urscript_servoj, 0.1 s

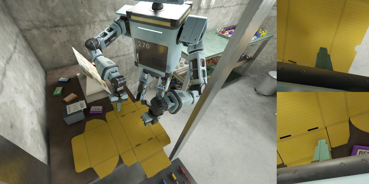R joints 88 12 -105 85 63 -66 23, 482 -7 36, 23 6 -97, 84 -52 16, 0. L joints 44 31 -35 94 51 -91 -85, 478 212 37, 7 -24 -97, -87 46 -18, 0. Torso joints 495. Base. Camera 870 388 719, -62 -38 -69, -54 84 2
servoj([1.5321, 0.2141, -1.8247, 1.4835, 1.0942, -1.1460, 0.4042]) # right
rq_move(255) # right
servoj([0.7636, 0.5410, -0.6167, 1.6347, 0.8964, -1.5870, -1.4864]) # left
rq_move(255) # left
set_torso([0.495])
set_base([0.000, 0.000, 0.0000])

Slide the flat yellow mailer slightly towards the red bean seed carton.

servoj([1.5042, 0.2011, -1.8356, 1.4412, 1.0840, -1.1166, 0.3557]) # right
servoj([0.7589, 0.5310, -0.6405, 1.5942, 0.8803, -1.5556, -1.5302]) # left
